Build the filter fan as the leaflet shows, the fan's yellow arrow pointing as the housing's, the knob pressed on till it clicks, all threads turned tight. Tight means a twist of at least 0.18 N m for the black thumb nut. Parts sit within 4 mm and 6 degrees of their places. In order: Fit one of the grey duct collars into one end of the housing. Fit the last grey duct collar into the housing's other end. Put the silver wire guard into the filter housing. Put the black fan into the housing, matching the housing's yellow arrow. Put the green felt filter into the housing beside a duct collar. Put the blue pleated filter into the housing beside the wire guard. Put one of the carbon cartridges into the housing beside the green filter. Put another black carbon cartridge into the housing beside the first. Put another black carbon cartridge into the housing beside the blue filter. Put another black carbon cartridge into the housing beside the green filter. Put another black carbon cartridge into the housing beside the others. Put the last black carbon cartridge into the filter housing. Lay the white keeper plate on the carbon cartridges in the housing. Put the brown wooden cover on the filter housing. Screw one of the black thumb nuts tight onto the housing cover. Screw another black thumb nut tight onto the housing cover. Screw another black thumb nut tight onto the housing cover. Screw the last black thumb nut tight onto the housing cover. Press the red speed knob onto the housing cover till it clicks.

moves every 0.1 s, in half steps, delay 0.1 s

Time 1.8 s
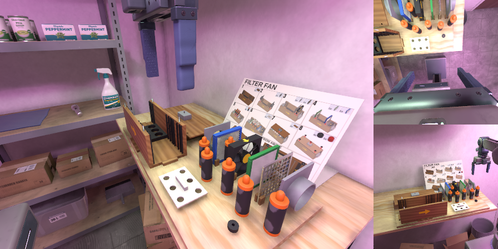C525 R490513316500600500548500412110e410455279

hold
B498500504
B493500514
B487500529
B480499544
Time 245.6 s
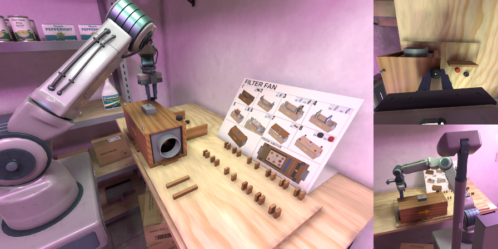C525 R454564463500600500587500549024e463489377

R500502502500614500500
R500502502500614500500
R500504502500612500500
R500504502498612500500e473486507
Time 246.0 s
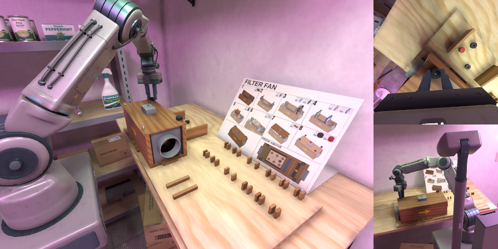C525 R454563463500600499595500469024e456484378

R500504502498614500500
R500504502500614500500
R500504502500614498500
R500504502500614498500e473490507
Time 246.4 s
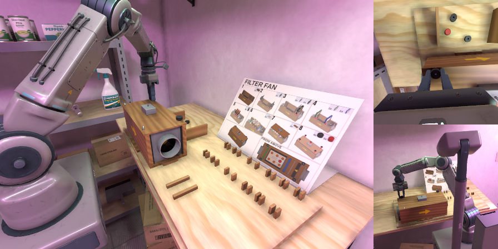C525 R454563463500600499541499409024e450481379

R500504502498614500500
R500504500498612500500
R502504500498612498500
R502504500498614498500
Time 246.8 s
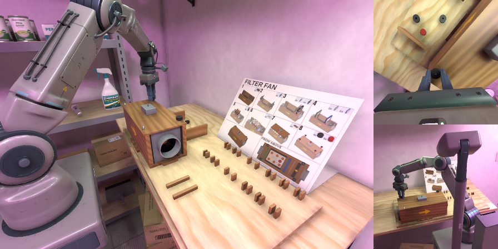C525 R454563463500600500461499408024e444478380

R500504500498614500500e477494509
R500504500498614500500
R500504500498588500500
R500504500498544500500
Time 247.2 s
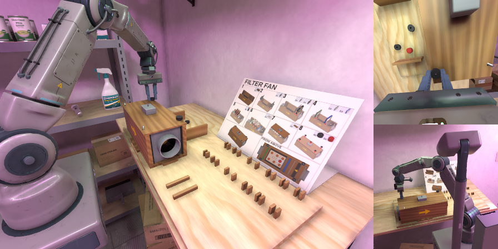C525 R454563463500600500406500466024e438476382

R500504500498512500500
hold
hold
R500504500498498500512
hold
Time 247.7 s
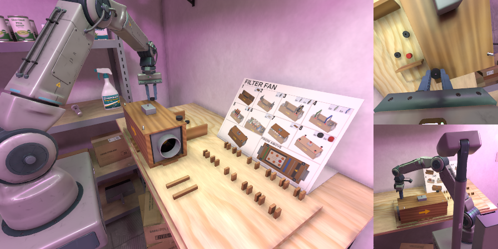C525 R454563463500600500403500477024e436476382

hold
R500500498500500500500
R500500498500476500500
R500500498500430500500
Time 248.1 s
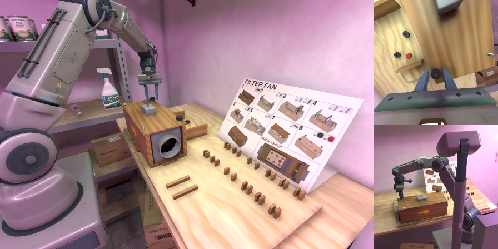C525 R454564463500600499403500476036e436476383

R500500500500398500500
R500498500500388500500e534508490
R500498500500386502500
R500498498500386502500
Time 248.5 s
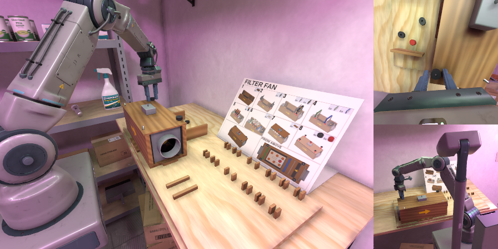C525 R454564463501600499436500423036e441477381

R500500498500386500500
R498498500500388500500
R500498500500388502500e533514494
R500500500500386502500
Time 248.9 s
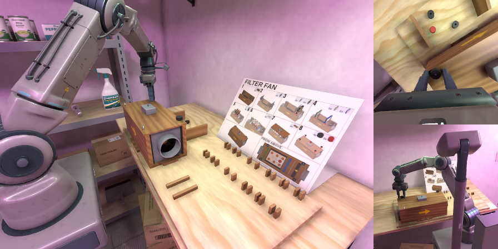C525 R454564463501600499513499401036e446479380

R502500498500386500500
R500500500500386500500e531520494
R500500500500388500500
R502500500500388500500
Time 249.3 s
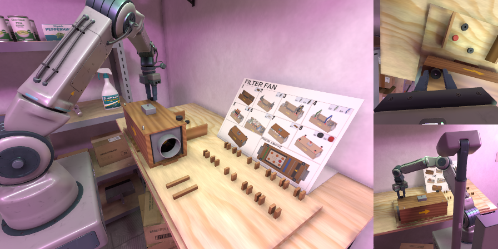C525 R454564463500600499582499443036e453482378

R498500500500386500500e533522496
R498500498500386500500
R502500498500388502500
R500500500500388500500
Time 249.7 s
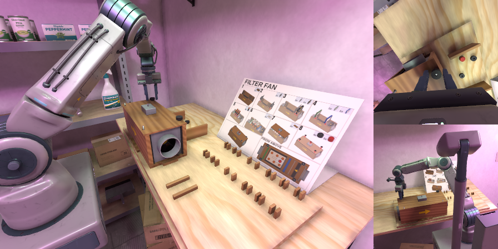C525 R454564463501600499598500522036e460487377

R500500500500386500500e530528500
R500500500500386500500
R502500500500388500500
R498500500500386500500e524532501
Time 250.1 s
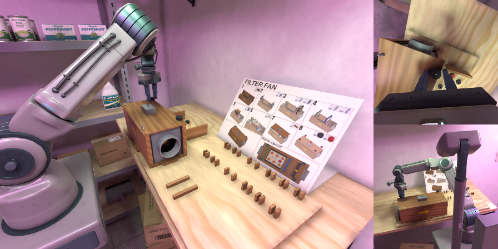C525 R454564463500600499550501587036e466492377

R498500500500386500500
R502500500500388500500
R502498500500412500500
R500500498500456500500e512514502
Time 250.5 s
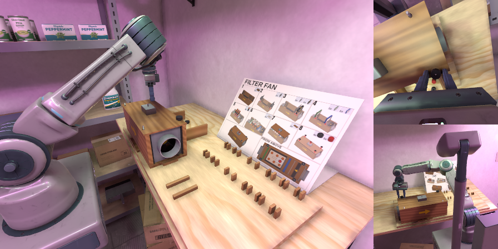C525 R454564463500600499470501595036e471498377

R500500500500488500500
R500500500
hold
R498500498500500500465
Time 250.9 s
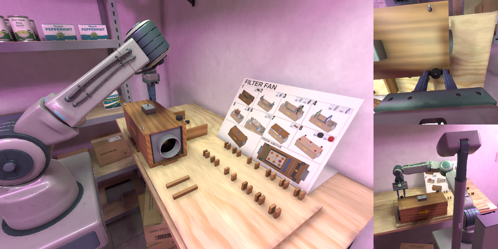C525 R454564463500600499452501588036e472500378

R500500498
hold
hold
R500500500500524500500
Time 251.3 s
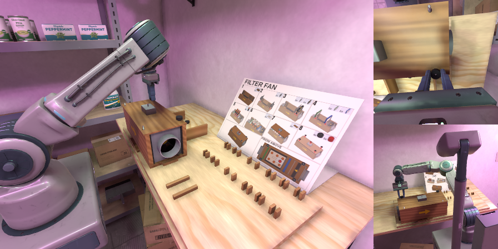C525 R454564463501600499452501588025e472500378

R500500500500568500500
R500500500500600500500e482476498
R500500500500610500500
R500500500500610500500
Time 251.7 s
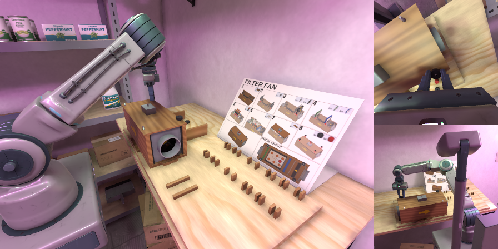C525 R454564463500600499502501600025e470497377

R500500500500612500500e476472499
R500500500500612500500
R500502498500610500500
R500502498498610498500e473476503
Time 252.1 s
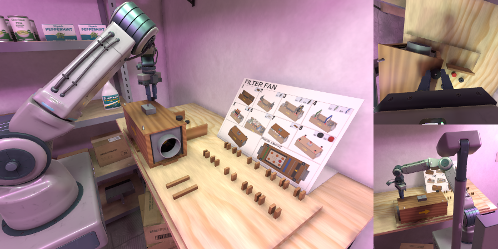C525 R454564463500600499574501568025e464491377

R500502498498612498500
R500502498500612500500
R500502498500612500500
R500502498498610500500e471482504
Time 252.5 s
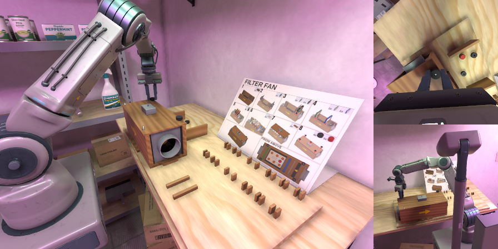C525 R454564463500600500600500493025e458486378

R498502498498610500500
R498502498498612500500
R498502498498612500500e473486507
R498502498498610500500
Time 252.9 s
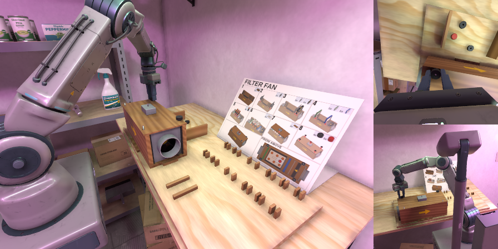C525 R454564463500600499563500422025e452481379

R498502498498610500500
R498502500498588498500
R500502500500546498500
hold
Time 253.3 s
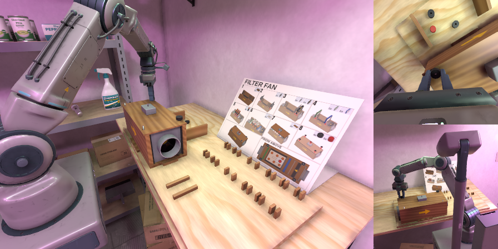C525 R454564463500600499500499400024e446479380

hold
R502502500500514500500
R502502500500526500500
R502502500500522500500
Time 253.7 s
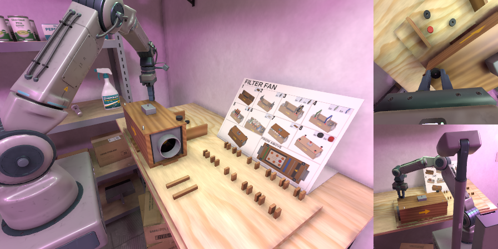C525 R454564463500600499492499400024e445478380

hold
hold
R502502498500500500513
hold
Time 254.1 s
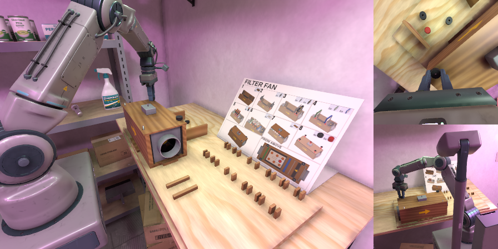C525 R454564463500600499486499401026e444478380

hold
hold
hold
hold
R500478500500500500510e503500494
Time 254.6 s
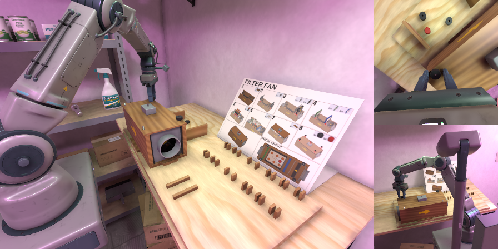C525 R454564463500600499485499401037e444478380

R500456500500494500500e501494490
R506432497500472500500
R515422492500446500500
R529434482500436500500
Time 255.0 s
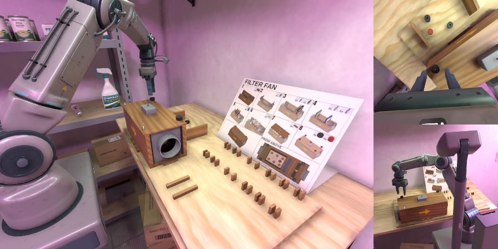C525 R455553462500600499499499400047e444477378

R542454473500436500500
R562476460500434500500
R579490450500428500500
R590504443500424500500e548506454
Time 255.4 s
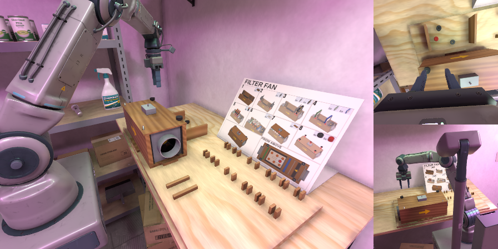C525 R465545456500600500546499411047e448475372

R590516443500422500500e554512455
R579536452498424500500
R562552462498424500500
R540564475500422500500
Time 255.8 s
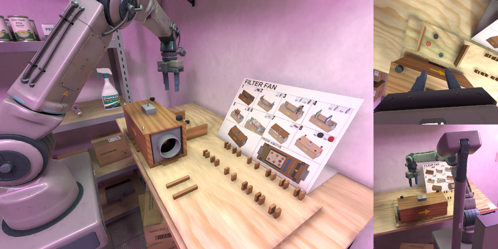C525 R483550445500600499586499449047e458476362

R526572483500422500500
R513586492500422500500
R504602497500424500500e550548503
R500608500500426500500e552556505
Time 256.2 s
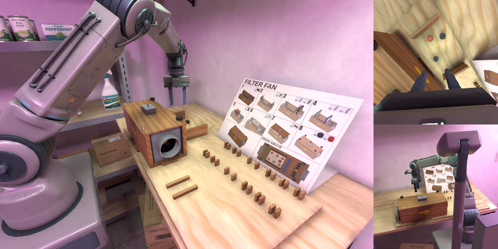C525 R488567442500600499600500504047e467483360

R500604500500430500500
R500584500500450500500
R500560500500472500500
R500530500
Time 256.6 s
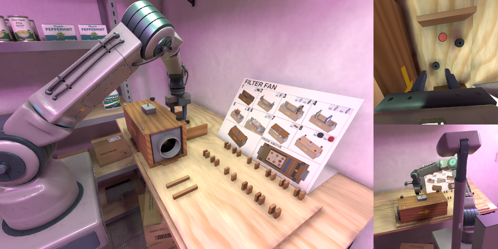C525 R488587442500600499589501546047e477494361

hold
R500500498500500500500
hold
hold
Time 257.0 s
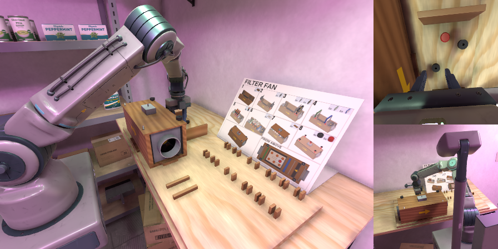C525 R488589442500600499588501548047e478496362

hold
hold
R500514500
R500528500502500498500
R500534500
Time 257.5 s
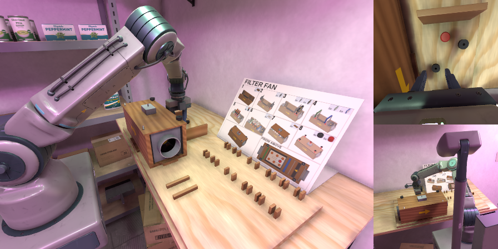C525 R488591441500600499588500548047e478496362

R500532500
R500530500
R500526500
R500516500
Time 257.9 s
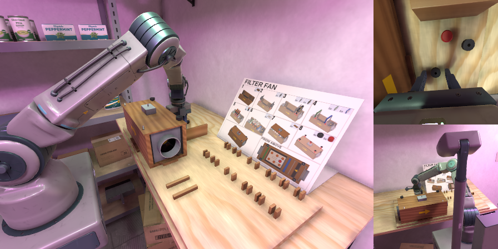C525 R488598442501600500588499548047e479499364

hold
hold
hold
R500500500500500500460
R500500500500500500460
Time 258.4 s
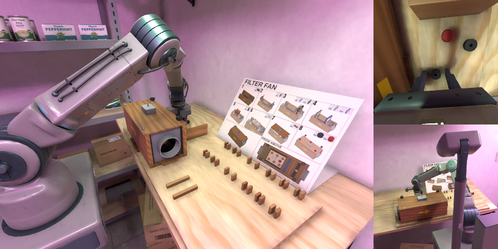C525 R488599442501600500588499548047e479500364

R500500500500500500474
hold
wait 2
R500480500
R500456500500496500500e498486486
